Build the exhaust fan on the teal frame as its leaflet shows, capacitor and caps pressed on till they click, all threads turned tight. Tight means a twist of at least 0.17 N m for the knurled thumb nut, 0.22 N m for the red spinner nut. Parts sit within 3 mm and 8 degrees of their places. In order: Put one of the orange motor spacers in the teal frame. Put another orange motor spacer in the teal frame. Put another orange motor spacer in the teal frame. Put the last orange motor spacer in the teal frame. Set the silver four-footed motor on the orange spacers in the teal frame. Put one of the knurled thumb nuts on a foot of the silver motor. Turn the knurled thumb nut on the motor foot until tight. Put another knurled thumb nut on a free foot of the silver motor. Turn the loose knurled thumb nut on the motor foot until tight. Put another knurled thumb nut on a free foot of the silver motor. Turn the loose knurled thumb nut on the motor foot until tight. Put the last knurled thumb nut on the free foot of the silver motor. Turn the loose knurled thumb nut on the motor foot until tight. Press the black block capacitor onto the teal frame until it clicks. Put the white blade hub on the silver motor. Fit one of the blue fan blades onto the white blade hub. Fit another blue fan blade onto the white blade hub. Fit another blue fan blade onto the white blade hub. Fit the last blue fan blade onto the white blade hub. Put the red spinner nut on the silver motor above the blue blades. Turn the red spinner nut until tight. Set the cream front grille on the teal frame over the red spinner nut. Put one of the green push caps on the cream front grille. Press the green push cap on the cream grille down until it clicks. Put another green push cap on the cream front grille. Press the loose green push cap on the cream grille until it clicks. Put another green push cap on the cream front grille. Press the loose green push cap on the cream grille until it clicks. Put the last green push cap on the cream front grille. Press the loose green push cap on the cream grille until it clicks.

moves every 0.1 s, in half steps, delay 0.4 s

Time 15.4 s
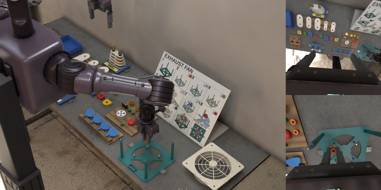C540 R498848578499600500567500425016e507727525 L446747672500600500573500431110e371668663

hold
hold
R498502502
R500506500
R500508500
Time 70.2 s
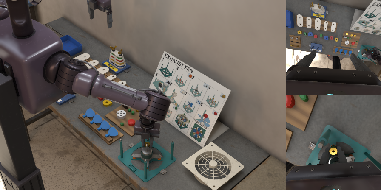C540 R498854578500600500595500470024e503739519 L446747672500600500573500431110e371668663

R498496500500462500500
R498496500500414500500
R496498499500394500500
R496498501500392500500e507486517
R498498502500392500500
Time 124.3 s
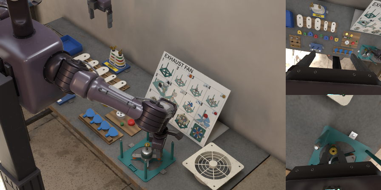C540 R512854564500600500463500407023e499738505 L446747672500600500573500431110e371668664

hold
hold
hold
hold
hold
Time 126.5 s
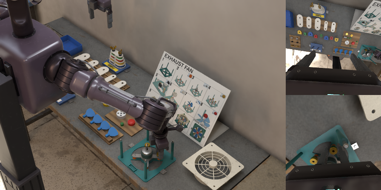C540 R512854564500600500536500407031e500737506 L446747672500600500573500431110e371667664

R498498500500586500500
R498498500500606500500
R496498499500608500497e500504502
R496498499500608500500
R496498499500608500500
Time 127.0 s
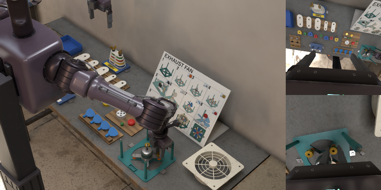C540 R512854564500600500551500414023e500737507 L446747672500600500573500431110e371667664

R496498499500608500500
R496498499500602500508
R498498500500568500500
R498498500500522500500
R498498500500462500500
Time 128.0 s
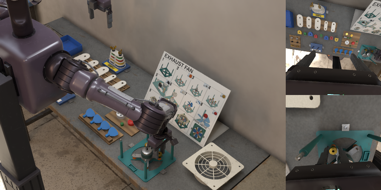C540 R512854563500600500438500421031e498739505 L446747672500600500573500431110e371667664

R496498499500390500500
R496498499500398500490
R498498500500434500500
R498498500500480500500
R498498500500538500500
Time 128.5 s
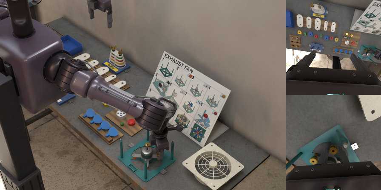C540 R511854564500600500536500407031e500737506 L446747672500600500573500431110e371667664

R496498499500586500500
R496498499500606500500
R496498499500608500500e500506502
R496498499500608500497
R496498499500608500500
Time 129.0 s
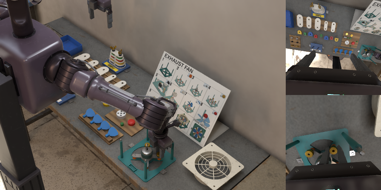C540 R512854564500600500552500414023e500737507 L446747672500600500573500431110e371667664

R496498499500608500500
R496498499500602500508
R496498499500568500500
R498498500500522500500
R498498500500462500500
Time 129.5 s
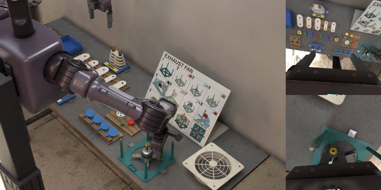C540 R512854564500600500453500412023e499738505 L446747672500600500573500431110e371668664

R498498500500414500500
R498498502500394500500e508492514
R496498501500392500500
R498498500500392498500
R498498498500392498500
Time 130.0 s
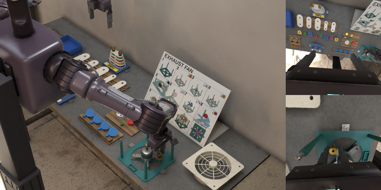C540 R512854563500600500438500421031e498739505 L446747672500600500573500431110e371668664

R498498500500390500500
R496498499500398500490
R496498499500434500500
R498498500500480500500
R498498502500538500500
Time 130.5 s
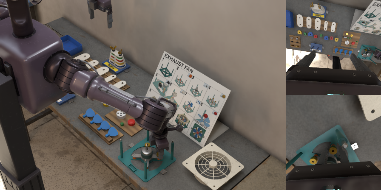C540 R512854564500600500536500407031e499737506 L446747672500600500573500431110e371667664

R498498500500586500500
R498498500500606500500e500504502
R498498500500608500497
R498498500500608500500
R498498500500610500500
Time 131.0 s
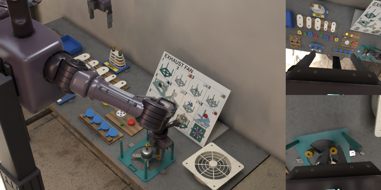C540 R512854564500600500552500414023e500737507 L446747672500600500573500431110e371667664

R498498500498610500500
R498498500498602500508
R498498500500566500500
R498498500500520500500
R496498499500462500500
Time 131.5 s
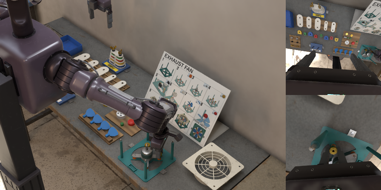C540 R512854564500600500453500412023e499738505 L446747672500600500573500431110e371667664

R496498499500414500500
R498498500500394498500e508490510
R498498500500392498500
R496496499500392500500
R496498499500392500500
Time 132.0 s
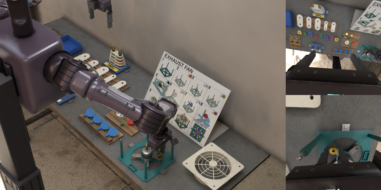C540 R511854564499600500438500421031e498740505 L446747672500600500573500431110e371667664

R498498502500392500500
R496498499500398500490
R498498500500432500500
R496498499500478500500
R496498501500538500500
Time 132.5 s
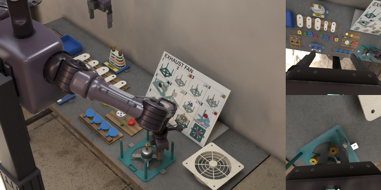C540 R512854563500600500536500407031e500737506 L446747672500600500573500431110e371668663

R498498500500586500500
R498498500500606500500e500504502
R498498500500610500497
R498498500500610500500
R498498500500610498500
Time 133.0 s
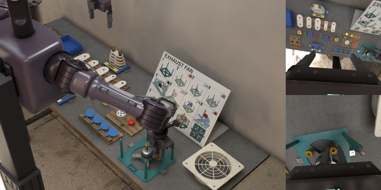C540 R511854564500600500552500415023e500737507 L446747672500600500573500431110e371668663

R498498500500608498500
R498498500500602500508
R498498500500566500500
R498498500500528500500
R498498500500508500500
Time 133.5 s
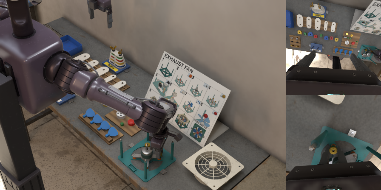C540 R511854564500600500453500412023e499739505 L446747672500600500573500431110e371668663

R496498499
hold
hold
hold
hold
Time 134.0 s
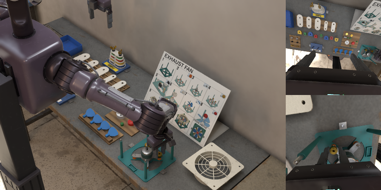C540 R512854564500600500421500439031e498740505 L446747672500600500573500431110e371668663

R498498500500454500500
R498498500500408500500
R498498500500392500500e508490512
R496498499500392500500
R498496502500392498500
R496498499500392498500
R498498500500392500500
R496498499500398500490
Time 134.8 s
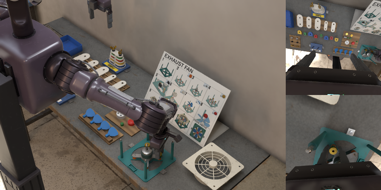C540 R512854563499600500465500406031e499738505 L446747672500600500573500431110e371668663

R498498502500432500500
R498498500500480500500
R498498500500538500500
R496498499500586500500
R496498499500604500500e500504502
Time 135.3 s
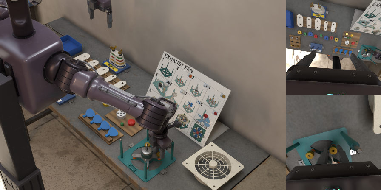C540 R512854564500600500561500421031e500737507 L446747672500600500573500431110e371668664

R496498499500608500497
R496498499500610500500
R496498499500610500500
R496498499500608500500
R496498499500600500508
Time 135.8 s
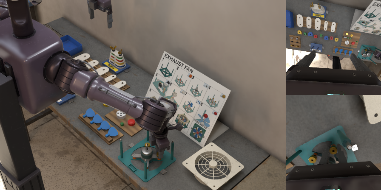C540 R512854564500600500524500403023e500737506 L446747672500600500573500431110e371668663

R496498499500566500500
R496498499500522500500
R496498499500464500500
R498498500500414500500
R500498502500394500500e508492514
